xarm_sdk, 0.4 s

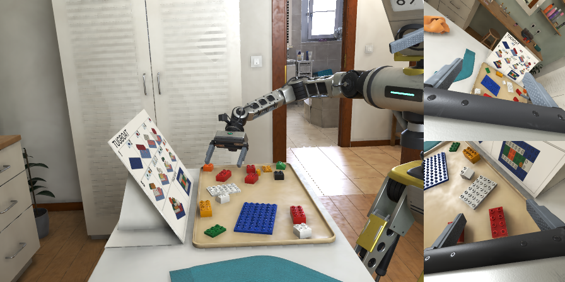R 472 -394 866, 58 54 -60, 68 -73 0, 110. L 360 232 1216, 84 -41 -36, -25 -87 42, 110. Base. Camera 935 713 1263, -35 -90 -26, -93 37 -5
right.set_servo_cartesian([471.9, -393.7, 866.1, -180.0, -52.9, 43.1])
right.set_gripper_position(850)
left.set_servo_cartesian([360.1, 231.8, 1215.7, 130.1, -56.4, 28.7])
left.set_gripper_position(850)
base.move(0.0, 0.0, 0.0)

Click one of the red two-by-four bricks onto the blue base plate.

right.set_servo_cartesian([472.0, -392.1, 848.5, -179.2, -53.0, 42.5])
right.set_gripper_position(419)
left.set_servo_cartesian([360.1, 232.2, 1215.7, 130.1, -56.4, 28.7])
